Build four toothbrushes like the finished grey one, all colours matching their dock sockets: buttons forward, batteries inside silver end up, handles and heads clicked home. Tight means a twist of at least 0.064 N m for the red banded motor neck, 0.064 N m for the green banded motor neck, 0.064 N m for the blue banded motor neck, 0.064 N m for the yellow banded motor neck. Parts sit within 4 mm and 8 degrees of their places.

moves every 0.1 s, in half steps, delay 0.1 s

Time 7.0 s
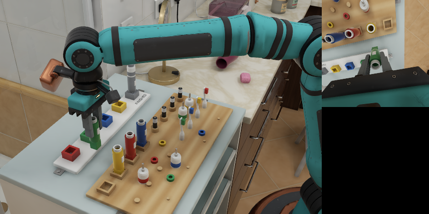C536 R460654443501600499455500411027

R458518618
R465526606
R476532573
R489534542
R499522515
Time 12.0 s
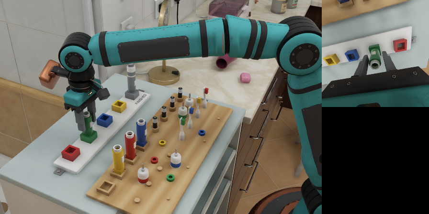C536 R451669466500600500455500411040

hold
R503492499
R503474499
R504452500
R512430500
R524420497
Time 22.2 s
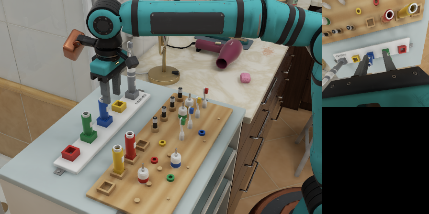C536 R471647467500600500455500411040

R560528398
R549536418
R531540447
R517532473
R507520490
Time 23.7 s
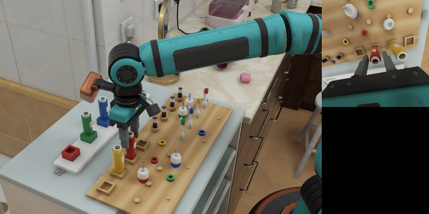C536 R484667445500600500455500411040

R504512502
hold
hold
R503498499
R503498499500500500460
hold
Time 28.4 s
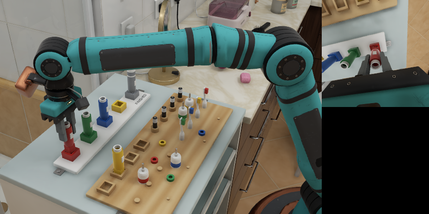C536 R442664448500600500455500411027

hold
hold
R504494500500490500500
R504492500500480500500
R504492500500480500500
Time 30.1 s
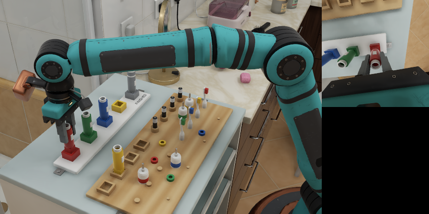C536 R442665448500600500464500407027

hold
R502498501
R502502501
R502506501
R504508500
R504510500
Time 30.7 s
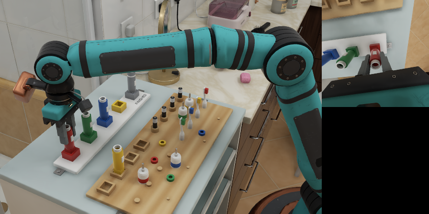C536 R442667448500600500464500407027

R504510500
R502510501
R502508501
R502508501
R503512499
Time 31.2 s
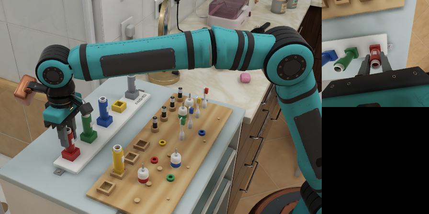C536 R442669448500600500464500407027

R502516501
R502522501
R502498501500500500500
hold
R503496499
hold
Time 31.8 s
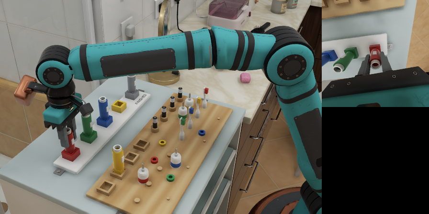C536 R442669448500600500464500407027

hold
hold
R503496499500500500500
R503494499
R503492499
hold
hold
R503496499
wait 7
R503496499500500500513
hold
R503494499
hold
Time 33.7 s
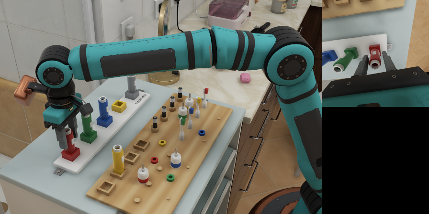C536 R442669447500600500464500407040

hold
R504496502
R502490501
R502468501
R505446498
R520430493
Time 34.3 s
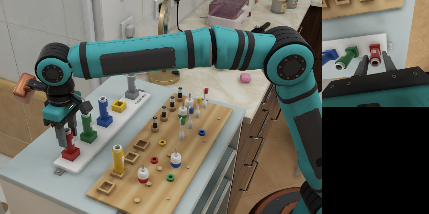C536 R441666448500600500464500407040

R542428482500502500500
R573436467500506500500
R600448454500508500500
R618464446500512500500
R622478443500512500500
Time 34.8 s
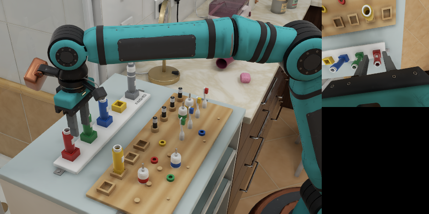C536 R455653441500600500461500408040

R616494447500510500500
R600508454500508500500
R569520469
R539526483
R515520494
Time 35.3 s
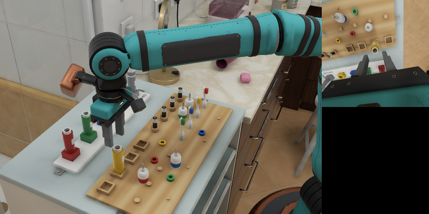C536 R476654432499600501455500411040

hold
hold
hold
R503512499
R503530499
R502550501
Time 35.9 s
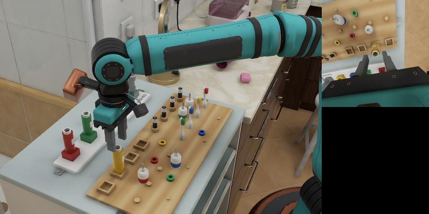C536 R477656431500600500455500411040

R502556501
R504550502
R504538500
R504522500500500500500
R502512501
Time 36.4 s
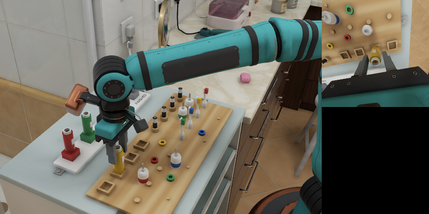C536 R477668431500600500455500411040

hold
R502500501
hold
R503498499500500500460
hold
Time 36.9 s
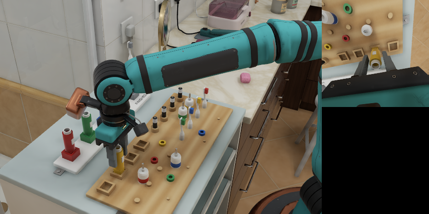C536 R477670431500600500455500411040

hold
hold
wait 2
R502476501
R502456508
R501438532
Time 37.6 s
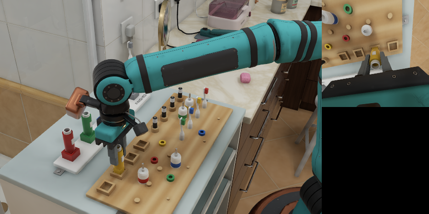C536 R477668431500600500455500411027

R499438561
R495448593
R493460613
R492472623500500500500
R493480626
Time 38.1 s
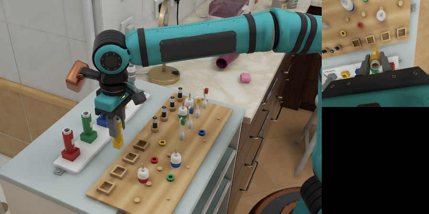C536 R475657448500600500455500411027

R493486626
R493492626
R492494628
R492500628
R492504628
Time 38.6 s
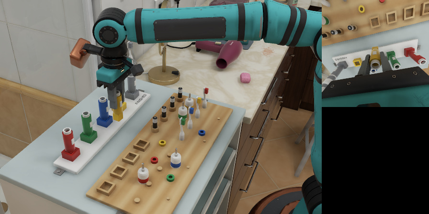C536 R473655476500600499455500411027

R493510626
R493514617
R495520602
R497526569
R500528538
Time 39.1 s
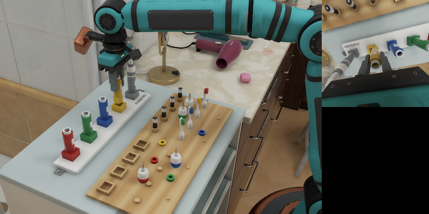C536 R470659502500600499455500411027

R502520513
R503508504
hold
hold
R503498499
R503502499
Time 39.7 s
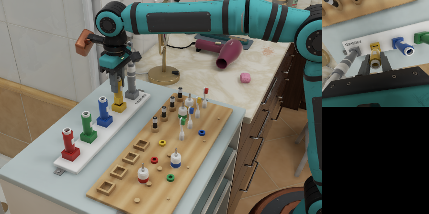C536 R470662505500600500455500411027

R503506499
R503510499
R502510501
R502512501
R502514501
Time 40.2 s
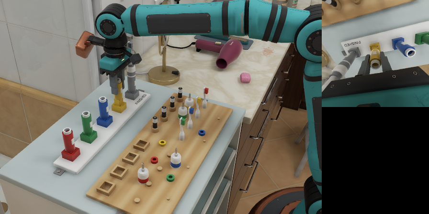C536 R470664505500600500455500411027

R502518501
R502524501
R502498501
hold
hold
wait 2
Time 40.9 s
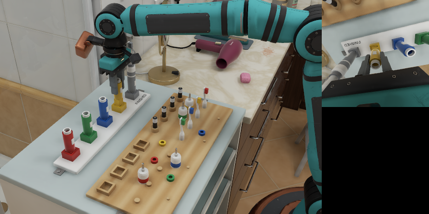C536 R470664505501600500455500411027

hold
R502496501
R502494501
hold
R504494500
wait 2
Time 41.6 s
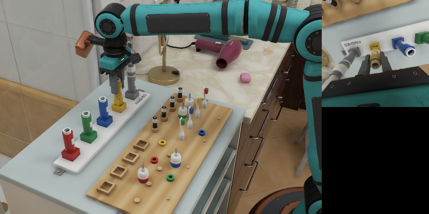C536 R470664505500600500455500411027

hold
R503494499500488500500
R503492499500480500500
R503492499500480500500
hold
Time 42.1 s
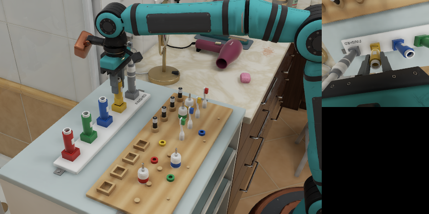C536 R470663505500600500462500408027

hold
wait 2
R502502501499500502500
R504506500
R504508500
R504506500
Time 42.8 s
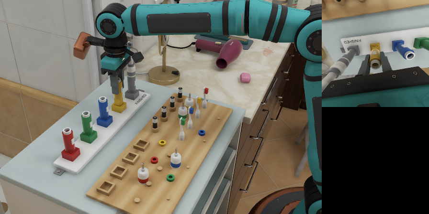C536 R470664505500600500465500407027

R502506501
R502508501
R503506499
hold
hold
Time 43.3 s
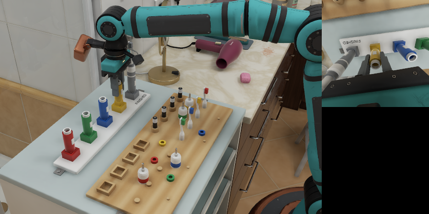C536 R470666505500600500465500407027

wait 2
R502500501
R502504501
R502510501
R503510499
R503510499
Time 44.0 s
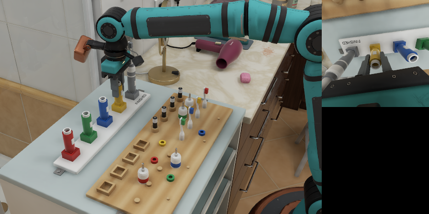C536 R470667505500600500465500407027

R503508499
R502510501
R502510501
R502512501
R502518501
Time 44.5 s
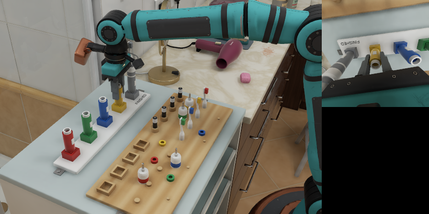C536 R470669505500600500465500407027

R502522501
R502496501
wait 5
R503494499
R503492499
hold
hold
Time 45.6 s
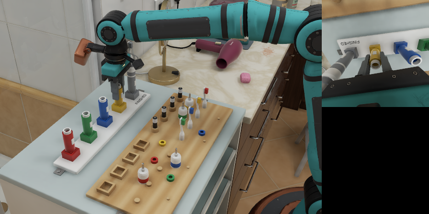C536 R470669505500600500465500406027

R503496499
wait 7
R503496499500500500513
hold
R502494501
hold
R504496502
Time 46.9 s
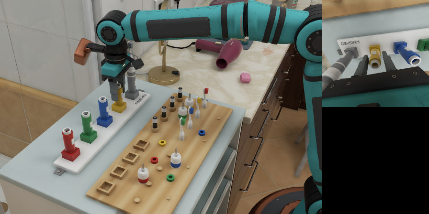C536 R470669505500600500465500406040

R504496500
R504490500
R503472499
R502448501
R503418499
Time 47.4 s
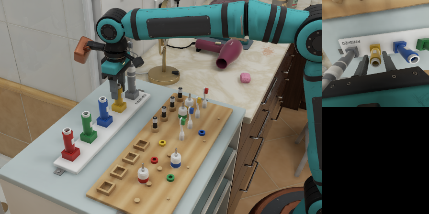C536 R470666505500600500465500406040

R510398503
R532398508500502500500
R559408516500504500486
R590428524
R607442529500506500500
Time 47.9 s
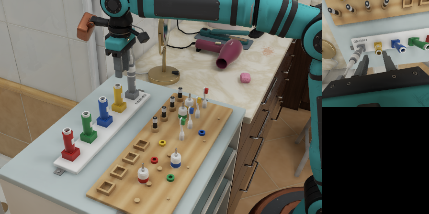C536 R476647506500600500463500407030

R617460532500508500500
R621472532500508500500
R625486534500508500500
R625498534500508500500
R619520533501508498500
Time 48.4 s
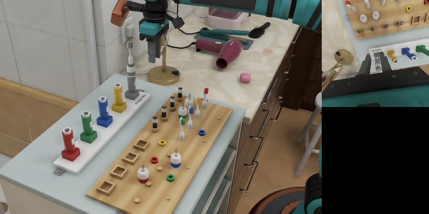C536 R502640514499600500458499409026

R607542529501506498500
R582570522
R552590513
R526600507
R510598503
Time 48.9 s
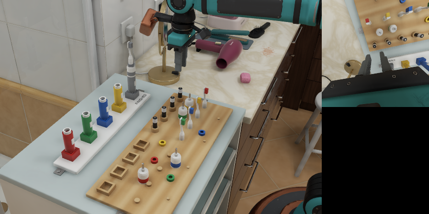C536 R521653519500600500455500411026

R504576500
R501552498
R501526498
hold
R503500499
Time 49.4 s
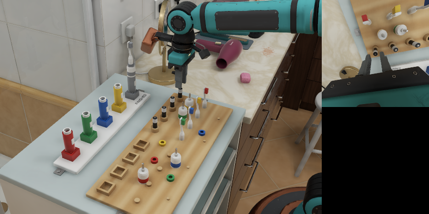C536 R521667519500600500455500411026

hold
hold
R500512500
R500526500
R500536500
R503532499
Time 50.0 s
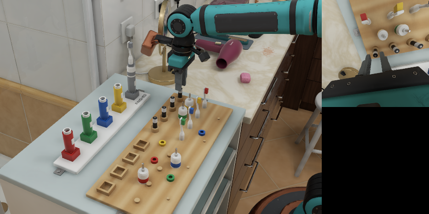C536 R521670519500600500455500411026

R503522499
R503512499
R501504498
hold
hold
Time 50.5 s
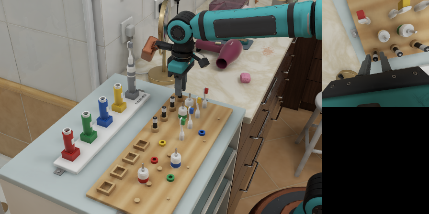C536 R521674519500600500455500411026

R502498501500502500474
hold
hold
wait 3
R503476499
R503450499
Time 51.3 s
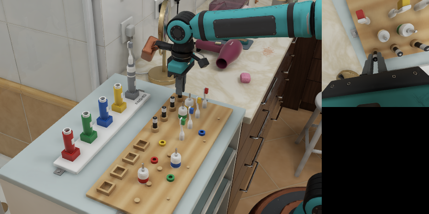C536 R521674519500600500455500411012

R503414499
R501392498
R498380499
R493384496
R469404490
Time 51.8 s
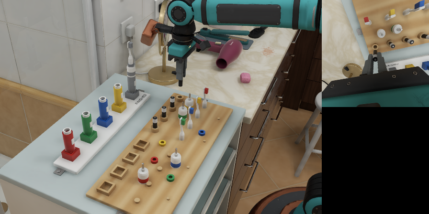C536 R521657519500600500454500411012

R440426481
R405452473
R387470468
R379484464
R379494464
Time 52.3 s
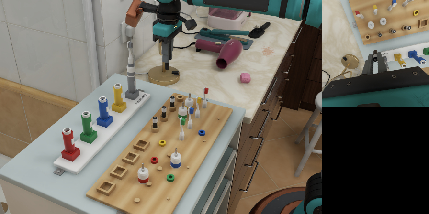C536 R507642515500600500455500411012

R379502464
R380510464
R387520468
R403528472
R435532481
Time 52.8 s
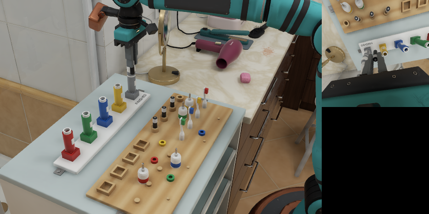C536 R480643507501600500454501411012

R467532489
R491520495
hold
R502500501
R502498501
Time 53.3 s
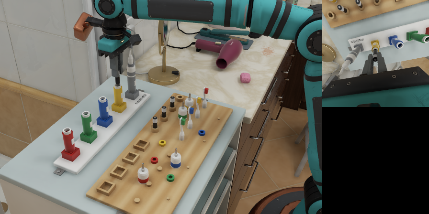C536 R471649504500600500454500411012

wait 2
R503500499
R504506500
R504508500
R504510502
R502508501
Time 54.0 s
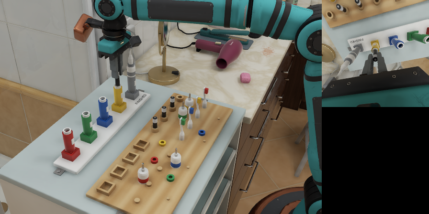C536 R470650504500600500455500411012

R502510501
R503510499
R503510499
R503508499
R502508501
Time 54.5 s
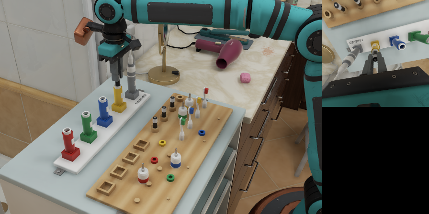C536 R470653504500600500455500411012

R504508500
R504510500
R504510500
R502510501
R502510501
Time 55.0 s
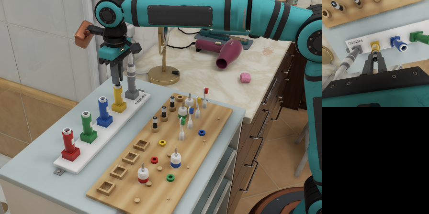C536 R471656504500600500455500411012

R502508501
R503504499
hold
hold
R503500499500498500514
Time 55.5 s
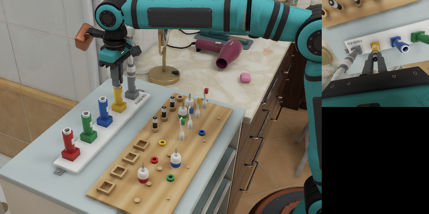C536 R470657505500600500454500411012

hold
hold
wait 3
R504484502
R504464502
R518440501499504502500
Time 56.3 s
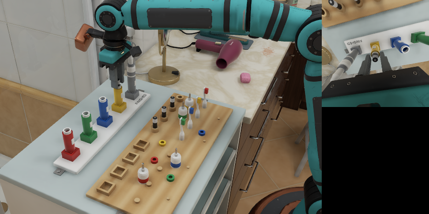C536 R470658504500600500455500411026

R541426500499508502500
R572426501500516500500
R598436501500522500500
R614452503500530500500
R624466502500534500500
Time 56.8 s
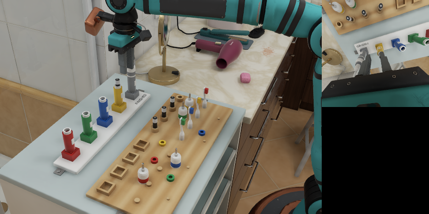C536 R480644505500600500448500414026

R626478503500534500500
R624492502501530498500
R611508501501522498500
R589524500501514498500
R557550499
